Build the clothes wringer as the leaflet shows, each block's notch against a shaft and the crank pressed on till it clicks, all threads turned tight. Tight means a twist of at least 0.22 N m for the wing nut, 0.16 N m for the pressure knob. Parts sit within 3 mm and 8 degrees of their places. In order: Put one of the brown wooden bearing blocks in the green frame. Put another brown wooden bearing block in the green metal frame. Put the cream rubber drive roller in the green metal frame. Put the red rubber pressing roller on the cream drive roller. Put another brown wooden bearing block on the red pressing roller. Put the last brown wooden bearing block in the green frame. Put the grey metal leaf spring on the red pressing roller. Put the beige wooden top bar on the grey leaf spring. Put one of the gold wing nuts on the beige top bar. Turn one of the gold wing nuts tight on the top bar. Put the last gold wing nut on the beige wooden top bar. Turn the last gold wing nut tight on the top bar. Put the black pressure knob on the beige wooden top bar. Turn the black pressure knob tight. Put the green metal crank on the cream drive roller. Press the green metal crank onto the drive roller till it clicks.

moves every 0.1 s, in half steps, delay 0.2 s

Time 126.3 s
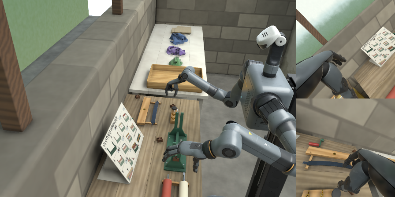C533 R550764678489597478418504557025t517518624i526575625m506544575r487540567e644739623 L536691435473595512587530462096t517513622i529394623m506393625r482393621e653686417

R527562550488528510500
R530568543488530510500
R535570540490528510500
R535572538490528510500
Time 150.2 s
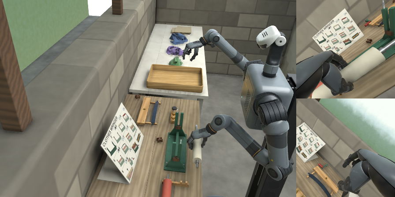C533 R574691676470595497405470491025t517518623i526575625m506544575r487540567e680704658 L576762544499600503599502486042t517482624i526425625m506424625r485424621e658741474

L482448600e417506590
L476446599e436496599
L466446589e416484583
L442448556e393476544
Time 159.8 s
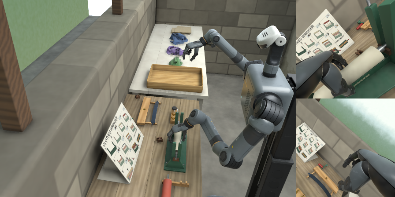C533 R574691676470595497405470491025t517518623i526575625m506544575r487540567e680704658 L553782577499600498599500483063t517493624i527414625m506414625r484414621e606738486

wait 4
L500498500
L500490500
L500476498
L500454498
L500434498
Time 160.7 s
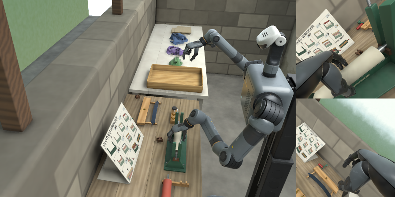C533 R574691676470595497405470491025t517518623i526575625m506544575r487540567e680704658 L553782577499600498599500483064t517493624i527413625m506413625r484413621e606738486

L500422500e483492505
L500418500
L500418498
L500416498
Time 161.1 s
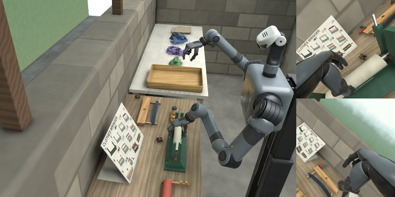C533 R574691676470595497405470491025t517518623i526575625m506544575r487540567e679704658 L554769576499600498599501483064t517493624i527413625m506413625r484413621e604737487

L500418498
L500420498e464480515
L500434498e452472505
L498452500e457472502
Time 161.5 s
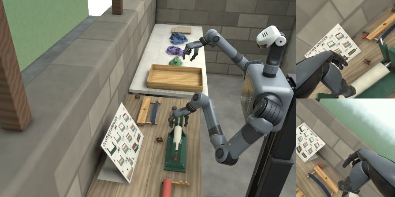C533 R574691676470595497405470491025t517518623i526575625m506544575r487540567e679704658 L554751576499600498599501483064t517493624i527413625m506413625r484413621e601736490

L498476500e475484501
hold
hold
hold
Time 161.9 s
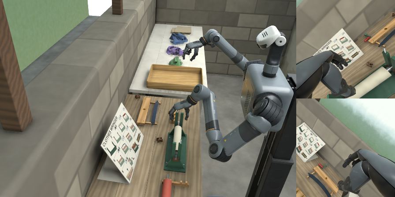C533 R574691676470595497405470491025t517518623i526575625m506544575r487540567e680704658 L554740575499600498599501483064t517493624i527413625m506413625r484413621e593731491

hold
hold
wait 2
L491500472t500501500i500499500m500499500r500498500
L483498444
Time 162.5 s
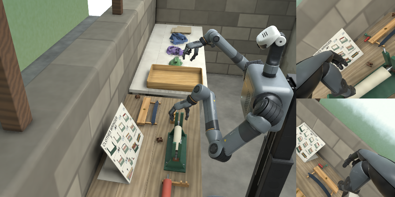C533 R574691676470595497405470491025t517518623i526575625m506544575r487540567e679704658 L554740575499600498599500483064t517493624i527413625m506413625r484413621e593731491

L473498417502500498500r500499500
L467498400502498498500
L464500393502498500500e522496409
L464500393502498500500
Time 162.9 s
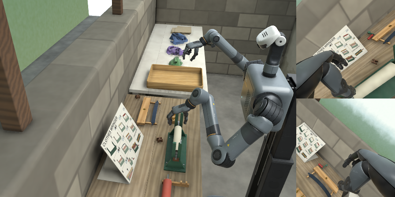C533 R574691676470595497405470491025t517518623i526575625m506544575r487540567e680704658 L549740562500600499599500483065t517494624i527412625m506412625r484412621e595732482

L464502395
L463504397
L461512399502500500500
L463524399
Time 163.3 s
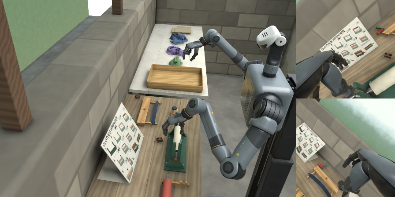C533 R574691676470595497405470491025t517518623i526575625m506544575r487540567e679704658 L541740539500600500599500484065t517494624i527412625m506412625r484412621e601731463

L472542403502498500500e554482433
L479558408
L486568416
L489574420
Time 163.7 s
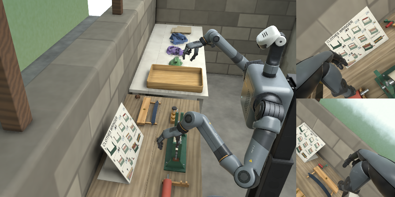C533 R574691676470595497405470491025t517518623i526575625m506544575r487540567e680704658 L534747518500600502599501485065t517494624i527412625m506412625r484412621e612727448

L495580424
L498584426502498500500
L498586428
L499586431
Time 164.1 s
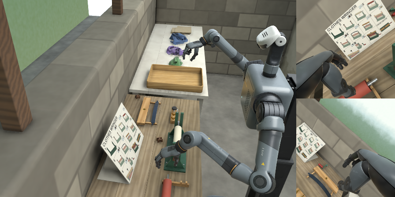C533 R574691676470595497405470491025t517518623i526575625m506544575r487540567e679704658 L532764501500600502599501485065t517494624i527412625m506412625r484412621e624725439

L499588433
L499584433
L501568445
L501548462
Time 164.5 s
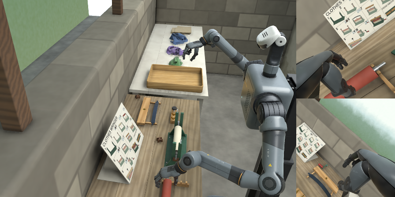C533 R574691676470595497405470491025t517518623i526575625m506544575r487540567e679704658 L531783486500600503599501485065t517494624i527412625m506412625r484412621e632723436

L500524480
hold
L500500500
hold
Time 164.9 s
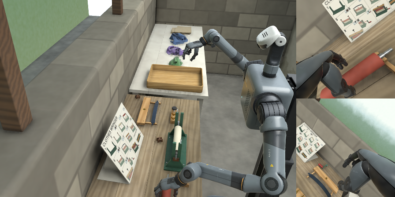C533 R574691676470595497405470491025t517518623i526575625m506544575r487540567e679704658 L531791479499600503599501486065t517494624i527412625m506412625r484412621e635723436

L500502500
L496512499
L494522499
L496530499
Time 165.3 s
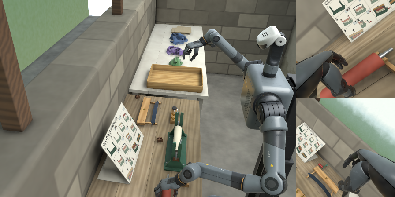C533 R574691676470595497405470491025t517518623i526575625m506544575r487540567e679704658 L531792479499600503599501486065t517494624i527412625m506412625r484412621e635724436

L498532500
L500526500
L500516500500500502500
hold
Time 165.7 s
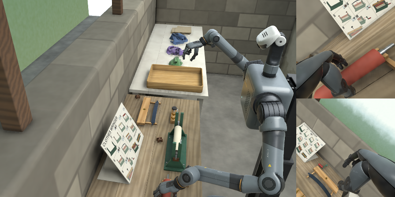C533 R574691676470595497405470491025t517518623i526575625m506544575r487540567e679704658 L530798479500600503599501486065t517494624i527412625m506412625r484412621e634726438

hold
L500500500
hold
Lt500498500i500501500m500503500r500503500
L500500500502500500500t500493500i499507500m500508500r501509500
L498500498t500489500i499510500m500512500r501512500
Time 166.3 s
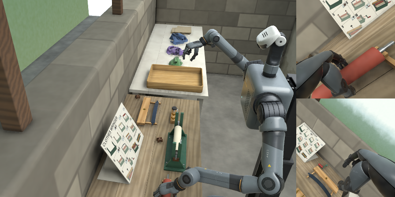C533 R574691676470595497405470491025t517518623i526575625m506544575r487540567e679704658 L530800479499600503599502486065t517494624i527412625m506412625r484412621e634727439

Lt500489500i499510500m500513500r501512500
Lt500490500i499511500m500513500r501512500
Lt500499500i499509500m500502499r500501500
Lt501488498i500506499m500504498r500502499
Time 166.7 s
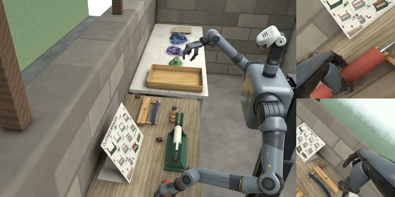C533 R574691676470595497405470491025t517518623i526575625m506544575r487540567e679704658 L529799479498600504599502486045t517485624i526423625m506424626r485424621e634727439

Lt502472493i499512497m500507497r500504499
Lt503461487i499518494m500511496r500505499
Lt503463488m500512496
Lt504461488i498523494m500516496r500506499
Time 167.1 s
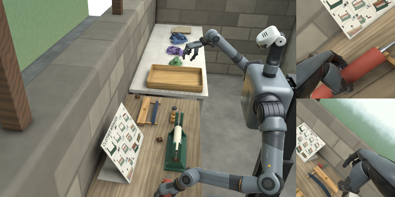C533 R574691676470595497405470491025t517518623i526575625m506544575r487540567e680704658 L529800479498600504599502486042t517483624i526425625m506424625r485424621e634727439

L500494500
L502488498t504462487
L500478498t504461487
L500466500e497482483
L500452500e496478479
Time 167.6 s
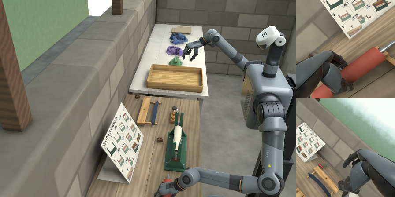C533 R574691676470595497405470491025t517518623i526575625m506544575r487540567e680704658 L529799479499600504599502486042t517483624i526425625m506425625r485424621e634726439

L500450500
L500450500
L500460500
L500476500
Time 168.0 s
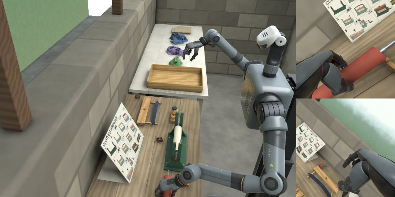C533 R574691676470595497405470491025t517518623i526575625m506544575r487540567e679704658 L530791479499600504599502486041t517483624i526425625m506425625r485424621e634723435

hold
hold
hold
L493472513
L486444528
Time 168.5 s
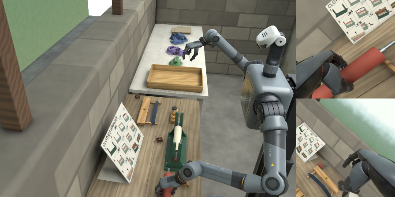C533 R574691676470595497405470491025t517518623i526575625m506544575r487540567e680704658 L530787478499600504599502486041t517483624i526425625m506425625r485424621e634721433

L482418539
L480406549
L479400555
L481402557
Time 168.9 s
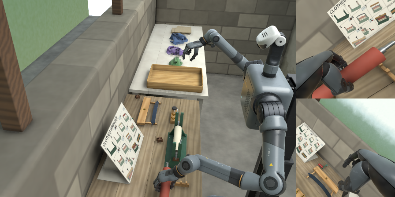C533 R574691676470595497405470491025t517518623i526575625m506544575r487540567e679704658 L527778483499600504599502486041t517483624i526425625m506425625r485425621e631720433

L484406562
L486410569
L491418578
L497426587
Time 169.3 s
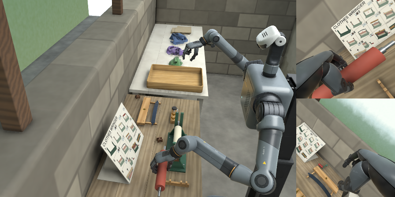C533 R574691676470595497405470491025t517518623i526575625m506544575r487540567e680704658 L523758495499600503599502486041t517483624i526425625m506425625r485425621e621720435

L502438594e432506544
L509450600e435506552
L514464603e441510562
L520476606e446512567
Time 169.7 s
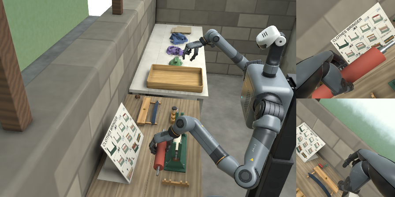C533 R574691676470595497405470491025t517518623i526575625m506544575r487540567e680704658 L523743514499600503599502486041t517483624i526425625m506425625r485425621e606721443

L524490607
L528500607
L532504606
L534506605
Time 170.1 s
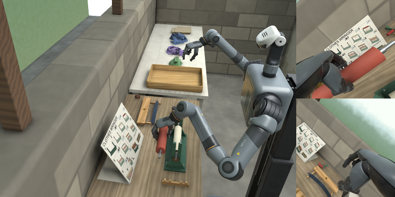C533 R574691676470595497405470491025t517518623i526575625m506544575r487540567e680704658 L527738536499600503599502486041t517483624i526425625m506425625r485425621e595724457

L539506601
L544504598e481502574
L556502590500502500500e488502569
L568502577e498506561
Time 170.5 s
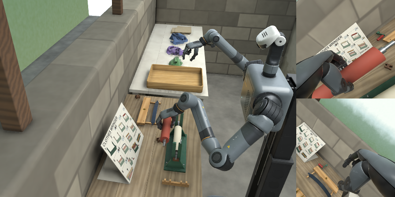C533 R574691676470595497405470491025t517518623i526575625m506544575r487540567e680704658 L534741559499600503599501486041t517483624i526425625m506425625r485425621e590727474

L574510549500500500500
L567518521
L542526504500500500500
L515526499
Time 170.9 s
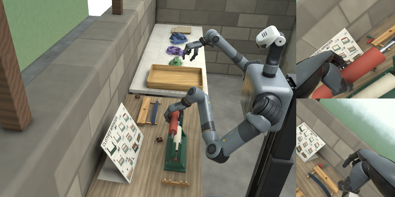C533 R574691676470595497405470491025t517518623i526575625m506544575r487540567e680704658 L547743575499600503599501485041t517483624i526425625m506425625r485425621e589728486

L500516498
hold
hold
hold
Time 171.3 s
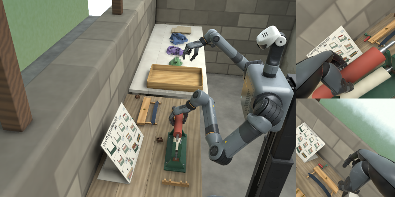C533 R574691676470595497405470491025t517518623i526575625m506544575r487540567e679704658 L553748576499600503599502485041t517483624i526425625m506425625r485425621e593730485

hold
hold
L500494498
hold
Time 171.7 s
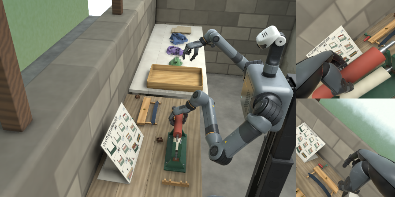C533 R574691676470595497405470491025t517518623i526575625m506544575r487540567e679704658 L553749576499600503599501485041t517483624i526425625m506425625r485425621e593730485

L502494498
Lt505460487m500515495r500506499
hold
hold
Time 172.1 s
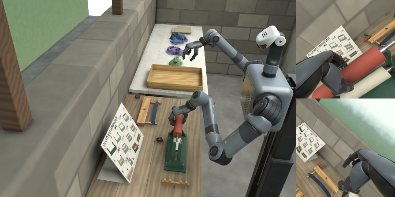C533 R574691676470595497405470491025t517518623i526575625m506544575r487540567e679704658 L553748576499600503599501485041t517483624i526425625m506425625r485425621e593730485

L504504501498500500500
L507514504
L507520504
L504520501
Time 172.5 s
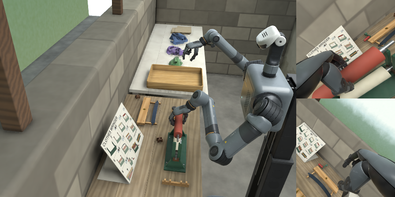C533 R574691676470595497405470491025t517518623i526575625m506544575r487540567e679704658 L553749576499600502599501485041t518483624i526425625m506425625r485425621e593731485

L502510498
hold
hold
L502496500
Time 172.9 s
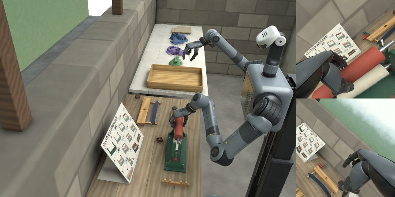C533 R574691676470595497405470491025t517518623i526575625m506544575r487540567e679704658 L554754576499600502599501485041t518483624i526425625m506425625r485425621e594732485

hold
hold
hold
L500496500
hold
hold
L502494500
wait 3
L500496498500502500500
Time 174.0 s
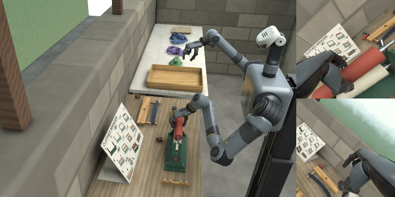C533 R574691676470595497405470491025t517518623i526575625m506544575r487540567e679704658 L554754576499600502599501485041t518483624i526425625m506425625r485425621e594732485

hold
L500496498502502500500
L502498498t503460487i499521495
L502502498500502500500
L502504498
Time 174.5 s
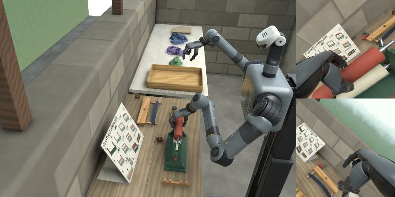C533 R574691676470595497405470491025t517518623i526575625m506544575r487540567e679704658 L554754576499600502599501484041t518483624i526425625m506425625r485425621e594732484

L500504498
L500506500
L500504500
L502502500
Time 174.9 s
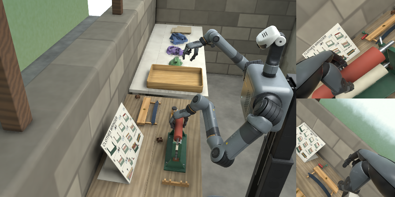C533 R574691676470595497405470491025t517518623i526575625m506544575r487540567e679704658 L554756576499600502599501483041t518483624i526425625m506425625r485425621e595732484

hold
hold
hold
L500506500e497496495
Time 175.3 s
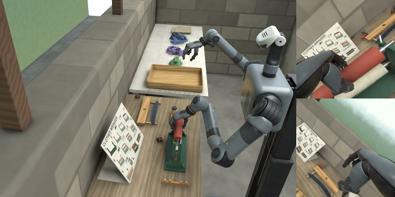C533 R574691676470595497405470491025t517518623i526575625m506544575r487540567e679704658 L554757576499600502599501483041t518483624i526425625m506425625r485425621e595732483

L500520500e499498494
L500530498500500502500e505502493
L500536498e507506493
L500530498e507504495
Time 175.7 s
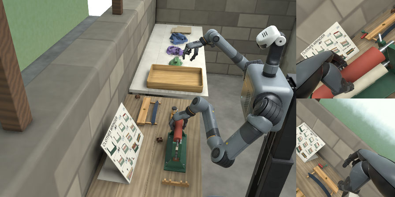C533 R574691676470595497405470491025t517518623i526575625m506544575r487540567e680704658 L554760576499600503599501483041t518483624i526425625m506425625r485425621e595732483

L502522498e505502497
L502508500
hold
L500494500
